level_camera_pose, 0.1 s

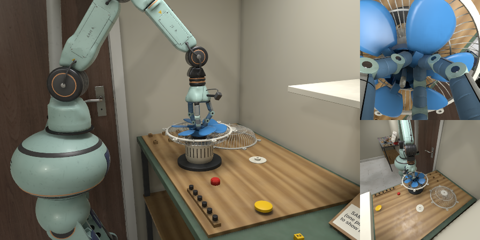R 61 318 1071, 2 100 -6, -95 0 -32, 5, tips 0 -20 146, 6 2 146, -4 2 146. Base. Camera 494, -1 27 96, 100 3 0
R515580518502600494405500468005t500500500i500500500m500500500 B500500500

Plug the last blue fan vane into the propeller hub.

R515580518502600494405500468016t500519491i475487481m525486480
